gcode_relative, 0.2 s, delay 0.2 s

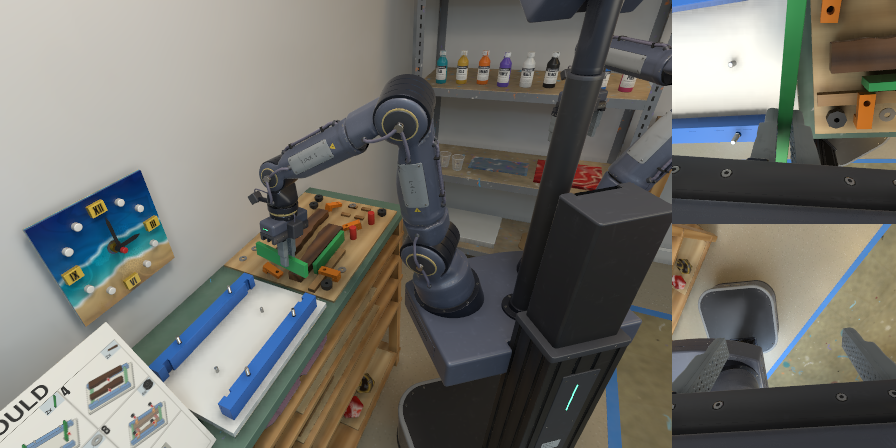R 312 -317 1136, 0 0 -100, 0 -100 0, 110. L 164 518 998, -9 7 -99, 63 -77 -12, 11. Base. Camera -591 507 1591, 82 -12 -56, -20 -98 -7

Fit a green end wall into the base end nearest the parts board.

T2 G91 G1 X-5.3 Y6.2 Z-25.6 A0.1 B0.0 C2.1 S0.0
